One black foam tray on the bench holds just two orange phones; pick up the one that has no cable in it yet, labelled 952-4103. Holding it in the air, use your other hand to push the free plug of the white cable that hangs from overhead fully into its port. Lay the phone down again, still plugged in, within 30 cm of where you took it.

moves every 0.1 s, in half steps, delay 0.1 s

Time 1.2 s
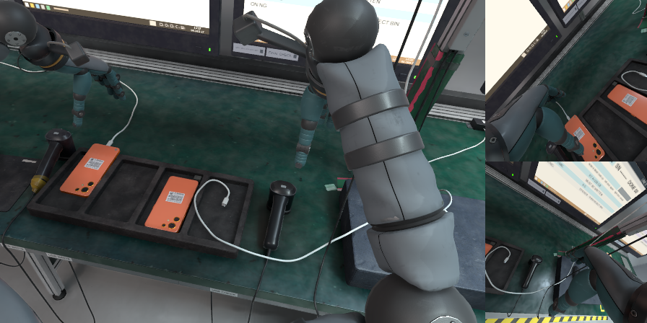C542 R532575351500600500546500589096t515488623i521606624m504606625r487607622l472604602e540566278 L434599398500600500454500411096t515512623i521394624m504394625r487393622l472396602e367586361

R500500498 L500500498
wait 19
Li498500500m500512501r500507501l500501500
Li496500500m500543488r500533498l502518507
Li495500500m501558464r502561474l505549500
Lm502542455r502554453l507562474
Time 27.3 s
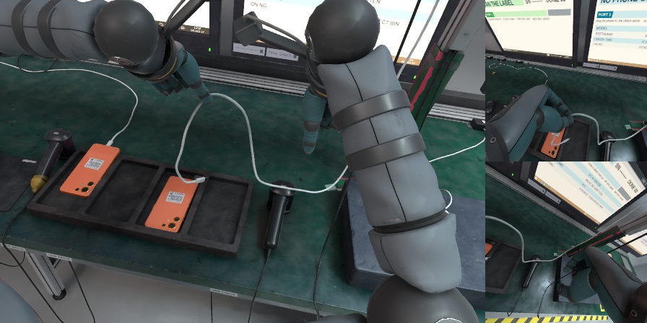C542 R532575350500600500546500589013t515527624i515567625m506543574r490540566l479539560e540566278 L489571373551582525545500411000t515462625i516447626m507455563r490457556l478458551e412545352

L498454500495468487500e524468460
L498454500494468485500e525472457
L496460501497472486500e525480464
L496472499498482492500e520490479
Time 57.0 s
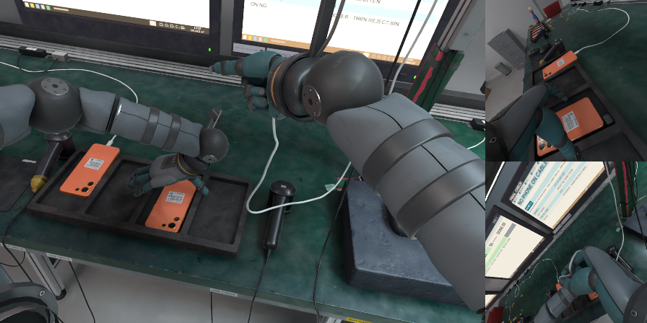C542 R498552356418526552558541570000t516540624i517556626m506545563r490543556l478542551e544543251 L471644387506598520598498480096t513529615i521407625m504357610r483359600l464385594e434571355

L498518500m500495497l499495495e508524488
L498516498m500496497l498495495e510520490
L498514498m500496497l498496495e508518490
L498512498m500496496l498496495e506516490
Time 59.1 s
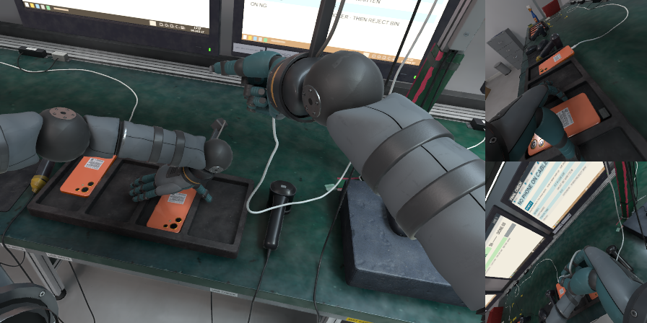C542 R498552356418526552558541571000t516540624i517556626m506545563r490543556l478542551e544543251 L473649387506598520598498480096t513529615i521409625m504347602r482355598l461375583e437581350

Lt500499501i500504501
Lt501490506i500501500
L500502498t502481508i500499499
Lt504475506
Li500511499
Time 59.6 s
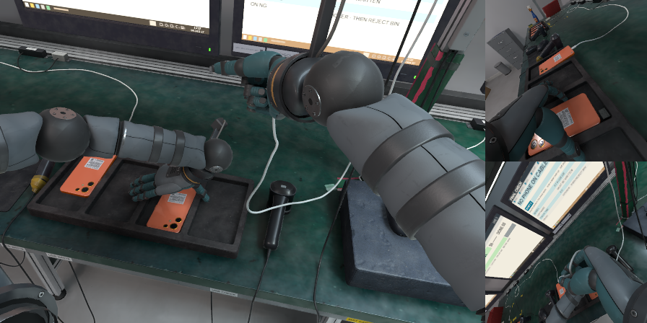C542 R498552356418526552558541570000t516540624i517556626m506545563r490543556l478542551e544543251 L473649387506598520598498480096t514519620i521409626m504347602r482355598l461375583e437581350

Lt499491502i500513500
Lt498494502i500514500
L494500499t498493503
L496500499t499491503i500511500
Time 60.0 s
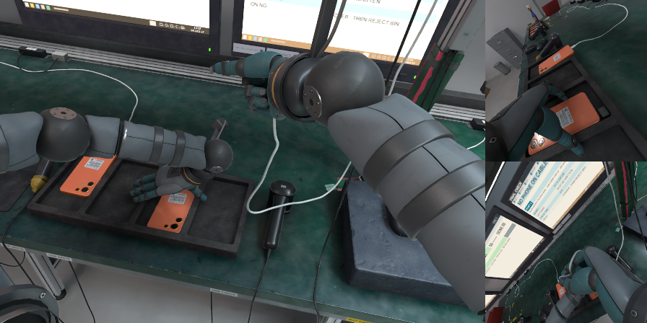C542 R498552356419526552558541570000t516540624i517556626m506545563r490543556l478542551e544543251 L474649387506598519598497480096t515514620i521408625m504347602r482355598l461375583e437581350

Lt500490504i500510501
hold
hold
hold
L496498499507500503500
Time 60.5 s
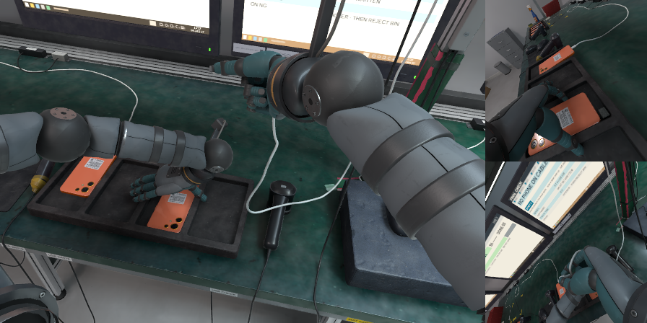C542 R498552356418526552558541571000t516540624i517556626m506545563r490543556l478542551e544543251 L473649387506598520598498480096t515514621i521409625m504347602r482355598l461375583e437581350

L497496497514500507500
L499492496523502511500i500510500
L499488494530502516500e523522468
L499488494533504517500e526530461
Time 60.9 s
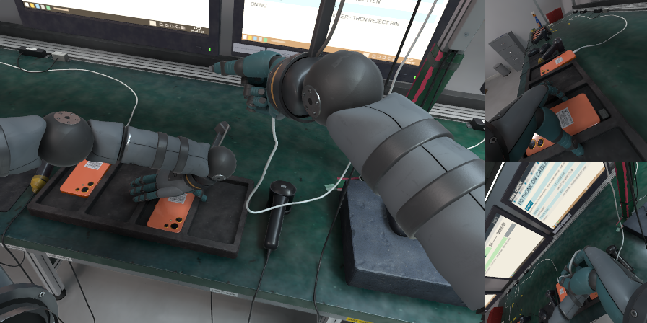C542 R498552356418526552558541570000t516540624i517556626m506545563r490543556l478542551e544543251 L474648387502596529598504480096t515514621i521409625m504347602r482355598l461375583e439581348

L501488494531504518500e527524455
L499488494528504516500e527520457
L499490496523504511500e520516463
R496498499 L497494497513504505500e514510478
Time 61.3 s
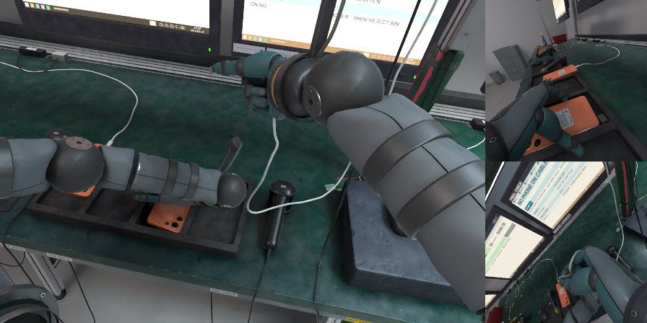C542 R498552356418526552558541570000t516540624i517556626m506545563r490543556l478542551e544543251 L474646387490586550596522481096t515514621i521411625m504347602r482355598l461375583e444587340

Lt501491503
Lt504492503
Lt503492503
Lm500508508r501505505
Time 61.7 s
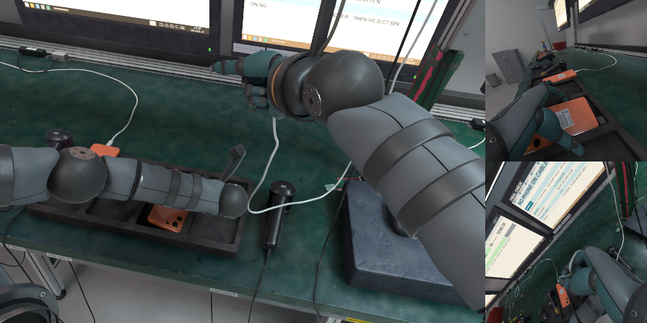C542 R498552356419526552558541570000t516540624i517556626m506545563r490543556l478542551e544543251 L474645386489582556595525481096t515513621i521411625m504347602r482355598l461375583e445588337

Lt503492503m500516514r503514513
L496496499500500500500m499516514r504515514
Lm499518512r502516512
Lt504491503m499519510r500518511
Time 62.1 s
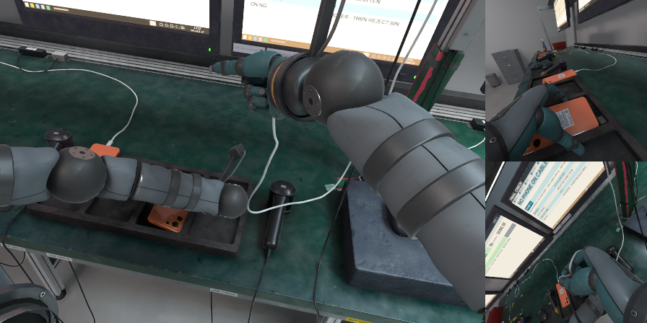C542 R498552356418526552558541571000t516540624i517556626m506545563r490543556l478542551e544543251 L474645386489582555595525481096t516513621i521411625m504358612r485364607l461375583e445588337

Lm500519509r500518509
Lt503492502m500520507r500519508
Lt502493502m500520505r501519506
Lt501493502m500520504r501515504
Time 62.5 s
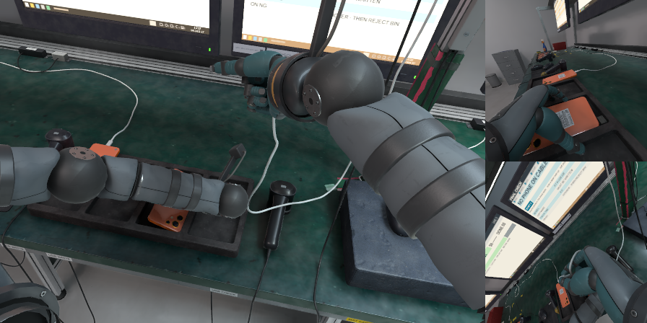C542 R498552356418526552558541570000t516540624i517556626m506545563r490543556l478542551e544543251 L474645387489582555595526481096t518513622i521411625m503385627r486390622l461375583e445588337

Lt501492502m500516501r501510501
L496498499m500512500r500507500
Li501508500m500508498r500506499
Lt501492502m500506498r500506499
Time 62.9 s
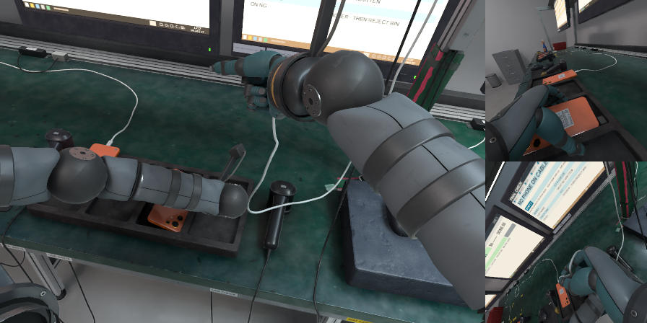C542 R498552356418526552558541571000t516540624i517556626m506545563r490543556l478542551e544543251 L474645387488582555595526481089t517513622i521411625m503408630r487407625l461375583e445588337

Lm500505497r500506499
Lt500492502m501506497r500506498
Lm501508497r501505498
Lt500493502m501511497r501505498
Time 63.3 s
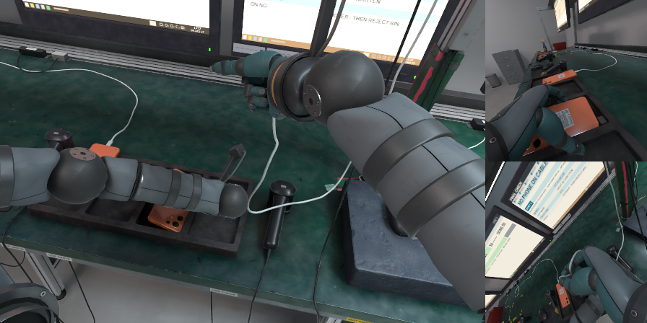C542 R498552356418526552558541570000t516540624i517556626m506545563r490543556l478542551e544543251 L474645387488582556595526481086t517513622i522412625m504413627r487415624l461375583e445588337

Lm501514497r501506498
Lt500492502i500506500m501517496r500507497
Lt501490503m500518496r500507497
Li500504501m500518496
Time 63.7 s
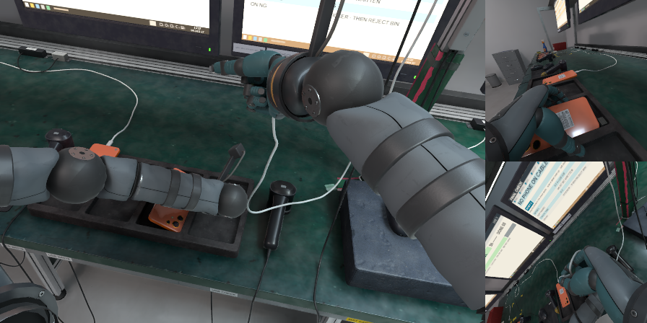C542 R498552356418526552558541571000t516540624i517556626m506545563r490543556l478542551e544543251 L474645387488582556595526481085t516515622i522414625m505417625r488421621l461375583e445588337

Lr500503500
L499498496493500489500t501488503i500503500m500515497r500499503
L498492498486500476500i500504499m499513497
L494486499483498469500m499510498r500496503e440496563
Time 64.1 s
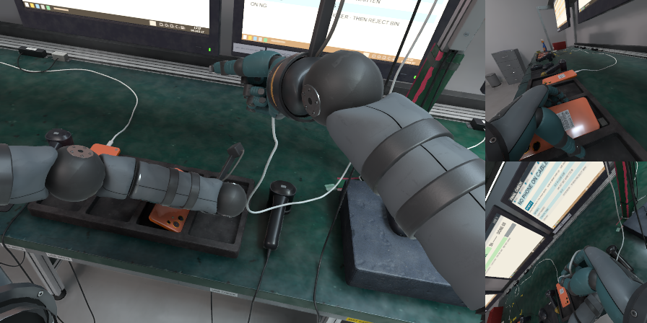C542 R498552356418526552558541571000t516540624i517556626m506545563r490543556l478542551e544543251 L474645387491583554595523481084t516517621i523415626m504421625r488424621l461375583e444588339

L492484500482498465500i500506500m500508499r500497500e438504553
L494484501482498465500t502488503i500507500m501506499r500499499e441508538
L494482501480500468500i500508500m502506499e444506531
L494484501480502468500t506491502i499509500m503504499r500501499
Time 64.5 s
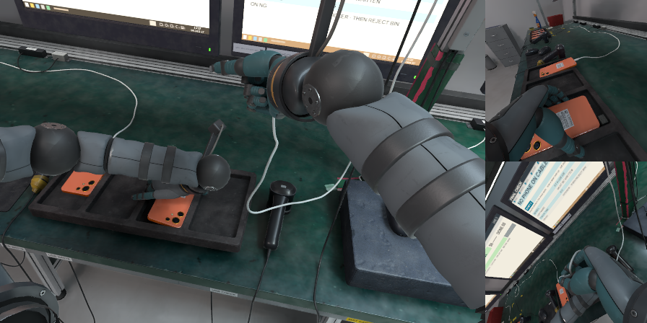C542 R498552356418526552558541570000t516540624i517556626m506545563r490543556l478542551e544543251 L473643387508589544598501480085t515516621i523413625m503419625r488420623l461375583e430588351

L492484502480502468500m502495500
L494484501482502467500m501490501
L496484501483504469500t501500500m499488501
L498484500483504469500m499497501
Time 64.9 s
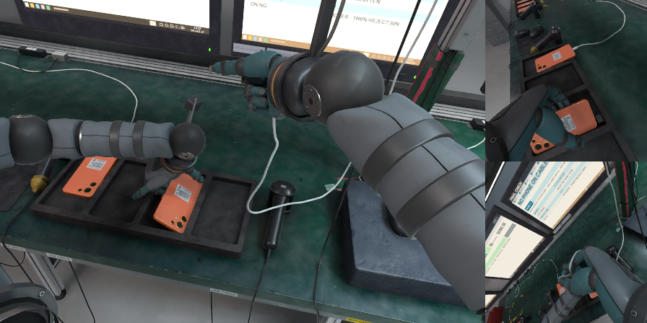C542 R498552356418526552558541571000t516540624i517556626m506545563r490543556l478542551e544543251 L474639387534589530594471481069t521504624i522422625m506419625r488421621l461375583e417589357

L500486500483504469500m499503500
L502488500483506469500m499505500
L504490499483508469500
L502494500489506478500
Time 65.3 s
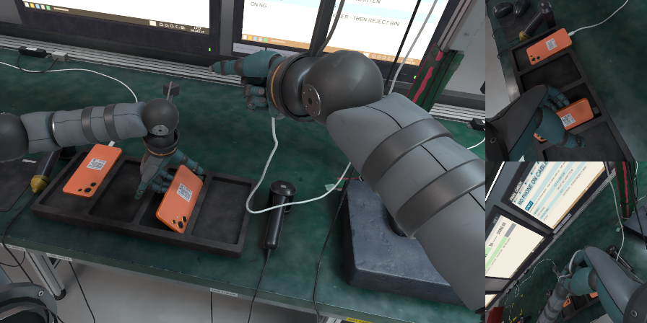C542 R498552356418526552558541571000t516540624i517556626m506545563r490543556l478542551e544543251 L475635387555582516583447484070t521504624i522423625m504417626r488421621l461375583e407591359

L500498498496502491500
hold
hold
Li499507500m500503500r500502500l501502502
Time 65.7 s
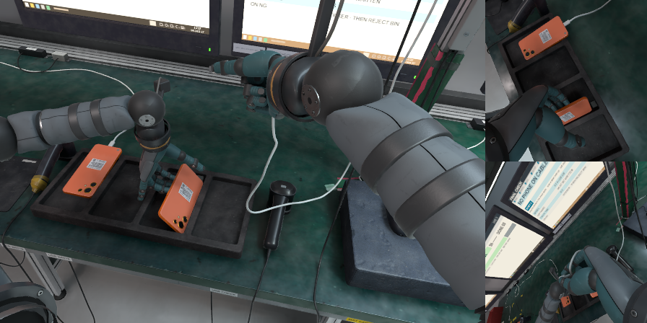C542 R498552356418526552558541570000t516540624i517556626m506545563r490543556l478542551e544543251 L476634387563577511577438485069t521504624i522423625m504418626r488421621l461375583e403592359

Li499511500m500513500r500511500l505509510
Lm500513500l506506507
Lm500510500l503504505
Li500504500l501514510
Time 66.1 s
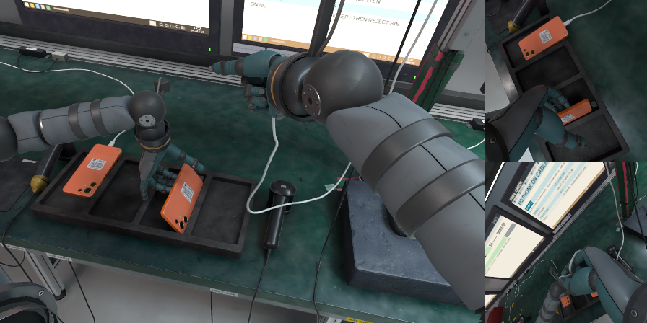C542 R498552356418526552558541570000t516540624i517556626m506545563r490543556l478542551e544543251 L476634387563577511577438485059t521504624i521432625m504429626r488430621l466382591e403592359

Li500504500l495515511
Ll497515510
Ll501516507
Ll504515506
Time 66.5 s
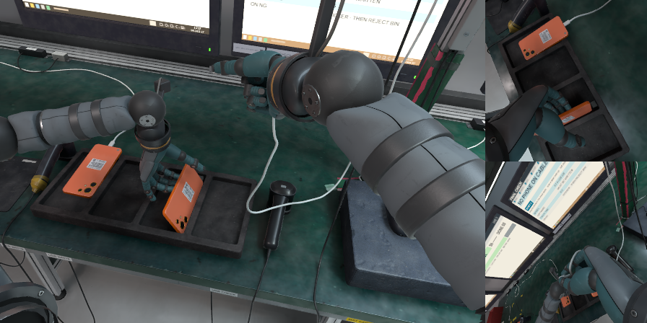C542 R498552356418526552558541570000t516540624i517556626m506545563r490543556l478542551e544543251 L476634387563577511577438485055t522504624i521436625m504433626r488432621l463397602e403592359

Ll505515505
Ll505516503
Ll504515502
L498500498l503510500
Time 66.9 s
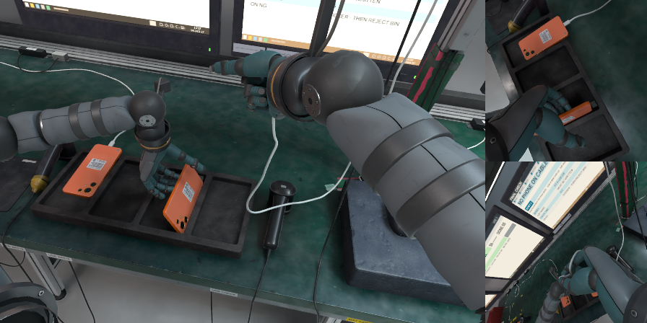C542 R498552356418526552558541570000t516540624i517556626m506545563r490543556l478542551e544543251 L476634387563577511577438485055t522504624i521436625m504433626r488432621l469417610e403592359

L498508498498502502500l502507499
L502518498495504505500
L505516497497504507500
L507510496502502508500
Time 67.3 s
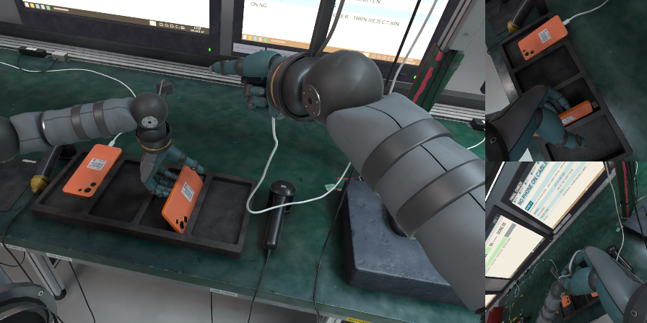C542 R498552356419526552558541570000t516540624i517556626m506545563r490543556l478542551e544543251 L476637386562578509578440485055t522504624i521436625m504433626r488432621l472429609e404592359

L507508496502500510500
L509506496503498512500e531488501
L507506496503500512500
L504504499502500508500
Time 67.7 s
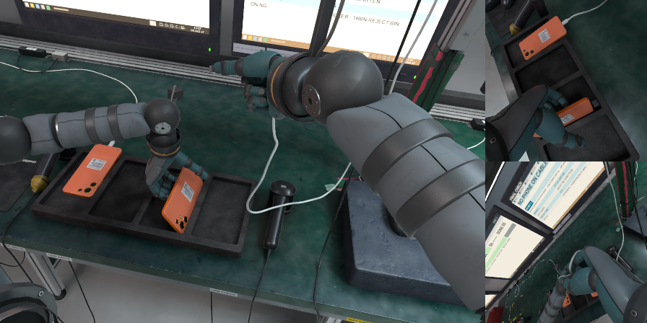C542 R498552356418526552558541570000t516540624i517556626m506545563r490543556l478542551e544543251 L478639386556583509583446484055t522504624i521436625m504433626r488432621l472430609e409591359

L502502498501500504500
hold
L498500498
hold
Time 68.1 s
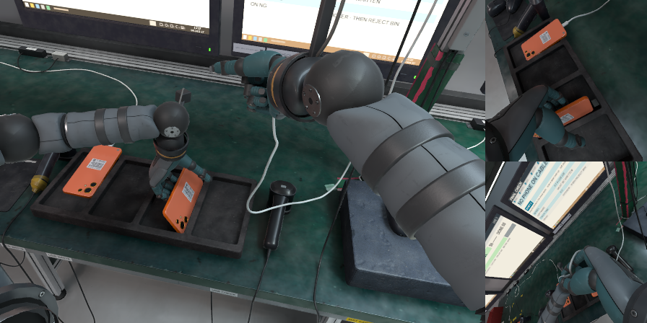C542 R498552356418526552558541570000t516540624i517556626m506545563r490543556l478542551e544543251 L479640386552585510585450483055t522504624i521436625m504433626r488432621l472430609e412590358

hold
hold
Lt494477498i500502500m500504500r500504500l500508500
Lt493465499i499500500
Lt495464499i500499500
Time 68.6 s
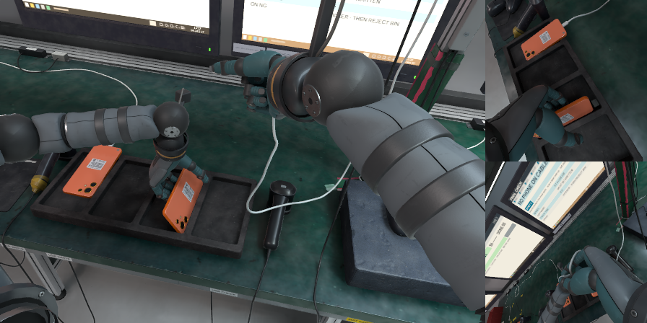C542 R498552356418526552558541570000t516540624i517556626m506545563r490543556l478542551e544543251 L479640386552585510585450483041t518492625i521437625m504435626r488434621l472434609e412590358

Lt500471497i500501500
Lt503472494m500501499
Li500501500
Lt503484494m500501498
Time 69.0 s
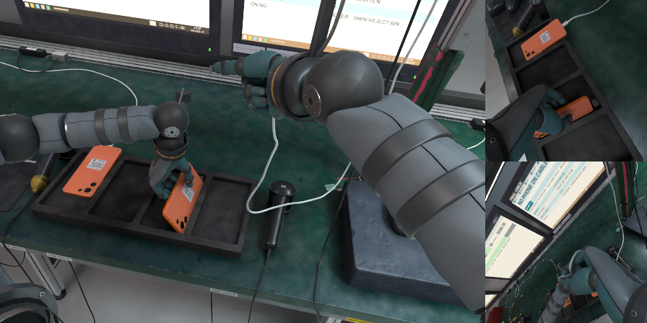C542 R498552356418526552558541570000t516540624i517556626m506545563r490543556l478542551e544543251 L479640386552585510585450483006t516457622i521436625m504436626r488436621l472437609e412590358

Lt504478490m500503498r500501500l501503500
Lt505472485i500505499m500505498r500503500l502505499
Lt506468480i500508498m500508498r500505500l502508499
Lt506466475i500511497m500511497r500507499l503512498
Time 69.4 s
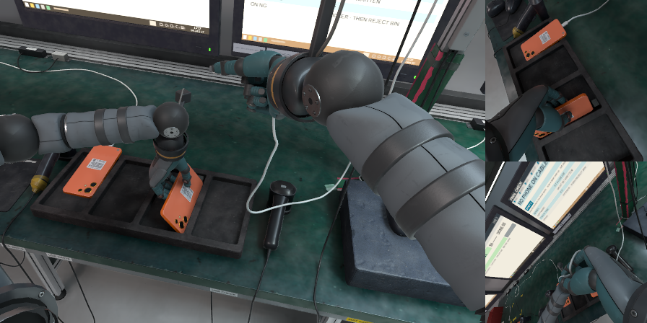C542 R498552356418526552558541570000t516540624i517556626m506545563r490543556l478542551e544543251 L479640386552585510585450482003t517451621i521433626m504433626r487434622l473434610e412590358

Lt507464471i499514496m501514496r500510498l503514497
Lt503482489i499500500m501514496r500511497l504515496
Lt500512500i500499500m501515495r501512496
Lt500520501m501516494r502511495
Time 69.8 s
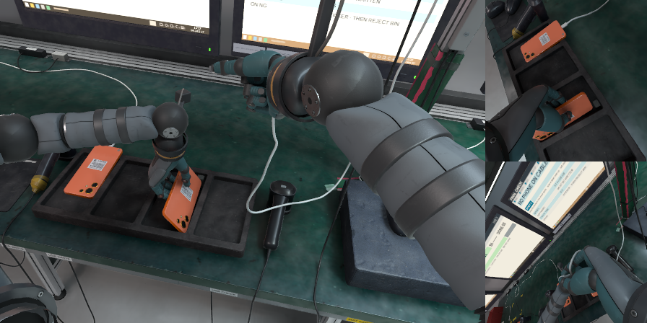C542 R498552356418526552558541570000t516540624i517556626m506545563r490543556l478542551e544543251 L478640386552585510585450481003t518453621i521433626m504436626r487437622l473439610e412590358

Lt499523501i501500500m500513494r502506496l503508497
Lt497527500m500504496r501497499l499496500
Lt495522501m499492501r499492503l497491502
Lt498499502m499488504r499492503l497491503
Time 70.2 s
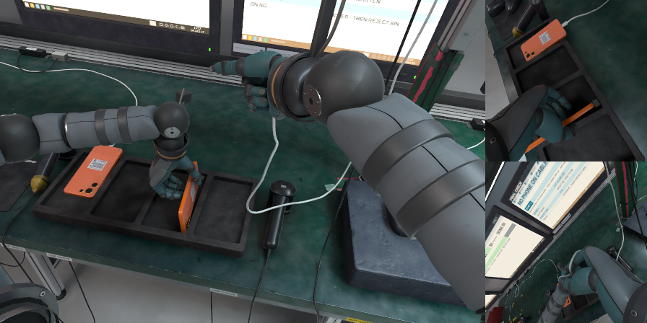C542 R498552356418526552558541570000t516540624i517556626m506545563r490543556l478542551e544543251 L479640386552585510585450483028t516483623i522433626m505448620r489443618l475446607e412590358

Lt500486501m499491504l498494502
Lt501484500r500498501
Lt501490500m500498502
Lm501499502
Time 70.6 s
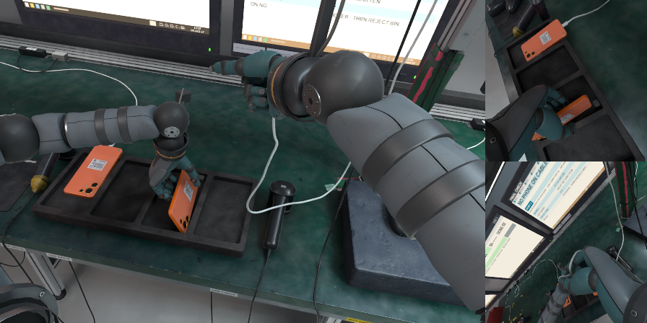C542 R498552356418526552558541570000t516540624i517556626m506545563r490543556l478542551e544543251 L479640386552585510585450483024t515474624i522433626m503437625r488436621l472438609e412590358

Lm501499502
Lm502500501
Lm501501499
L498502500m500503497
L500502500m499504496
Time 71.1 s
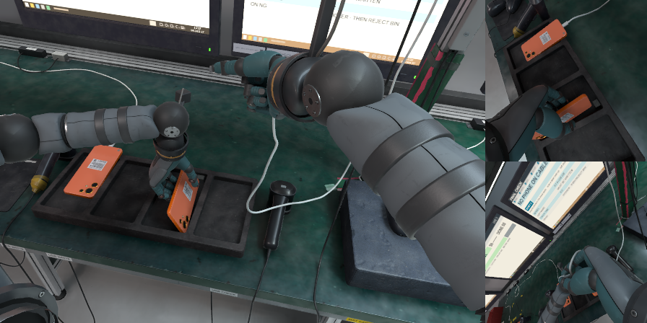C542 R498552356418526552558541570000t516540624i517556626m506545563r490543556l478542551e544543251 L479640386552585510585450483022t515471625i522433626m505435627r488436621l472438609e412590358

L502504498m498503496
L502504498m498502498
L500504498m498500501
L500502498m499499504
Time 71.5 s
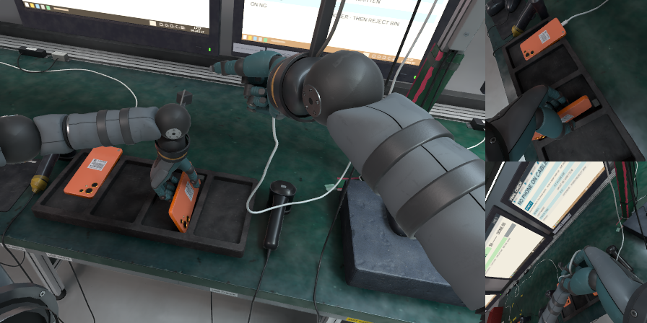C542 R498552356418526552558541570000t516540624i517556626m506545563r490543556l478542551e544543251 L479641386552585510585450483020t515471625i522433626m503439622r488436621l472438609e413590358

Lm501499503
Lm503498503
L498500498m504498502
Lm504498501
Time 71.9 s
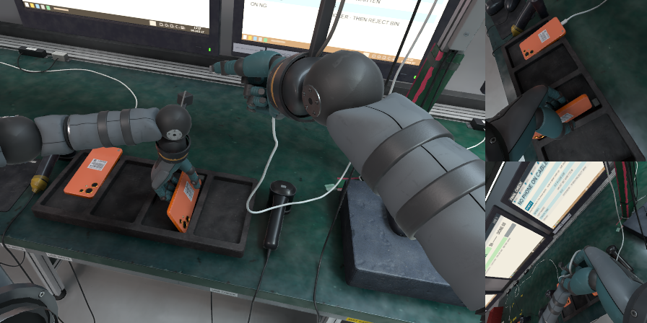C542 R498552356418526552558541571000t516540624i517556626m506545563r490543556l478542551e544543251 L480641386552585510585450483021t515471625i522433626m504436626r488436621l472438609e413591358

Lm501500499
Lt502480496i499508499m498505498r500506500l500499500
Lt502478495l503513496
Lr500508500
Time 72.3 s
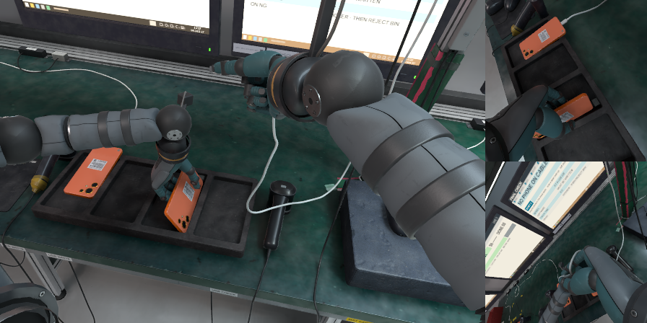C542 R498552356418526552558541570000t516540624i517556626m506545563r490543556l478542551e544543251 L480641386552585510585450483016t516467624i522435626m506436627r488437622l472438609e413591358

Lt501486496m499503499r500509499l503511497
Lt502478491i500504499m499504498r500510498l505511496
Li500505500r500510497l505511496
Lm499504499r501509495l506512494
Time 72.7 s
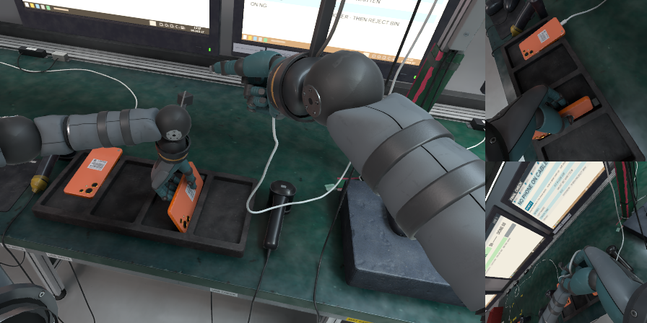C542 R498552356418526552558541571000t516540624i517556626m506545563r490543556l478542551e544543251 L480641386552585510585450482005t516460624i521440625m504440625r487442623l473445608e413591358

Lr502507495l506512493
Lm501503499r502504496
hold
hold
